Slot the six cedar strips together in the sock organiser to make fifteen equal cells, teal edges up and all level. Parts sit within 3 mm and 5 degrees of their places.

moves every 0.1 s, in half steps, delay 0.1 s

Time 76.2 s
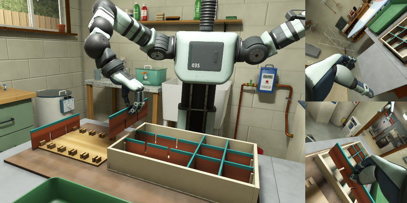C514 R489544398501600502597499475001t513532605i517546606m503545605r490540603e454467468 L614504389500600501517499598080t513510603i518411604m503411605r489410602e666457458

R592500468
R587504471499498498500
R572510477
R554516482
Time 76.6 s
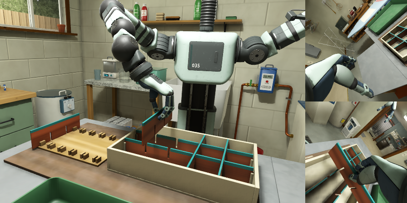C514 R510545391502600502597498477001t513532605i517546606m503545605r490540603e465469456 L614504389500600501517499598080t513510603i518411604m503411605r489410602e666457458

R539518488499500498500
R527516492
R516510496
hold
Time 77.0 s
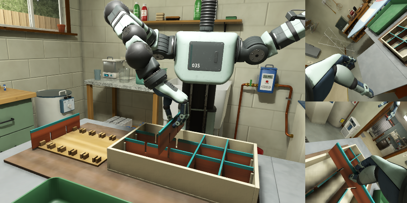C514 R517548388503600502597498477001t513532605i517546606m503545605r490540603e468471452 L614504389500600501517499598080t513510603i518411604m503411605r489410602e666458458

hold
hold
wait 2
R495498503
hold
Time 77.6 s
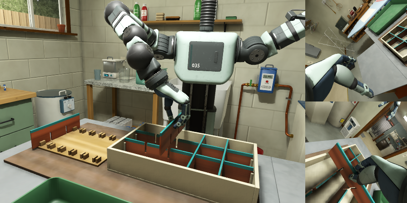C514 R517549388503600502597498477001t513532605i517546606m503545605r490540603e468472452 L614504389500600501517499598080t513510603i518411604m503411605r489410602e666458458

hold
hold
R499504503
R501508502502498499500
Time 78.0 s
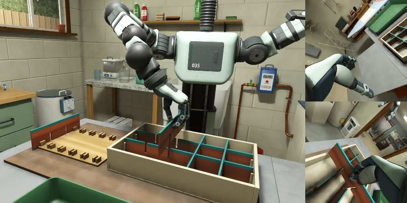C514 R516549388503600502597498477001t513532605i517546606m503545605r490540603e468472452 L614504389500600501517499598080t513510603i518411604m503411605r489410602e666458458

R499510503
R498510501500500500500
R497508499
R497506499498500501500
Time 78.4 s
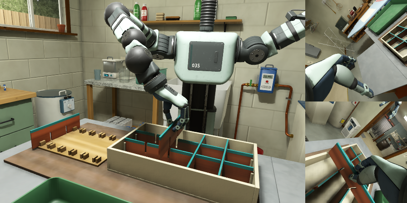C514 R516551388503600502597498478001t513532605i517546606m503545605r490540603e468473451 L614504389500600501517499598080t513510603i518411604m503411605r489410602e666458458

R499506503496500502500
R500506504495500503500
R500506504495500503500
R501504506496500502500
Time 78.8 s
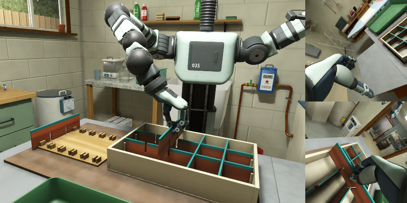C514 R516553388501600500598499478001t513532605i517546606m503545605r490540603e468473451 L614504389500600501517499598080t513510603i518411604m503411605r489410602e666458458

R500502504
hold
hold
hold
R501508502
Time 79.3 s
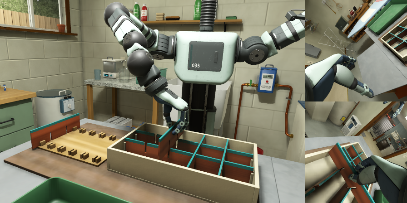C514 R516553388501600499598499478001t513532605i517546606m503545605r490540603e468473451 L614504389500600501517499598080t513510603i518411604m503411605r489410602e666458458

R501518502
R499524503
R499524503
R499522503
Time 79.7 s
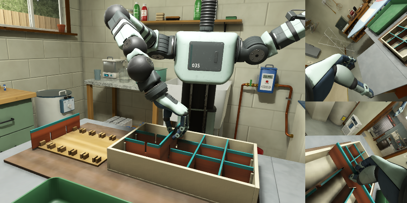C514 R516557388501600499598499478001t513532605i517546606m503545605r490540603e468475450 L614504389500600501517499598080t513510603i518411604m503411605r489410602e666458458

R499522503
R501524502
R499526503
R499526503
